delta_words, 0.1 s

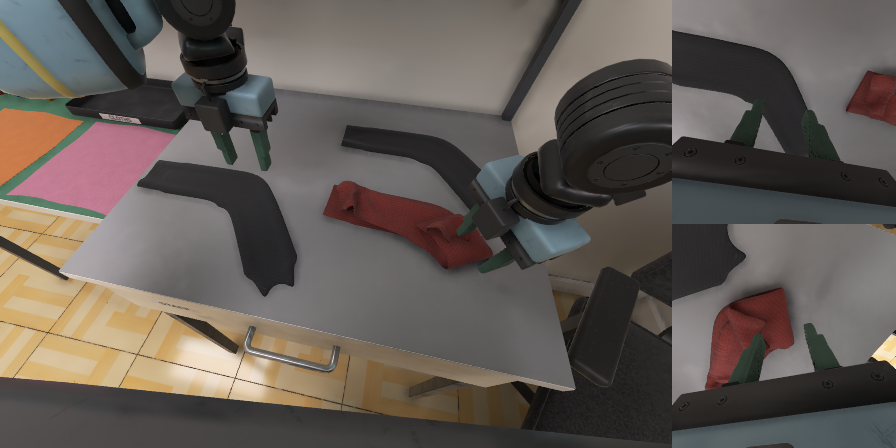R 196 331 195, -4 99 12, 31 12 -94, 48. L -137 292 330, -1 100 -1, 97 0 -24, 47. Base. Head 5 55. Camera 505, 0 82 57, 100 0 0

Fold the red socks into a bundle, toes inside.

R down 3 away 1 tipaway 0 L right 0 E499500
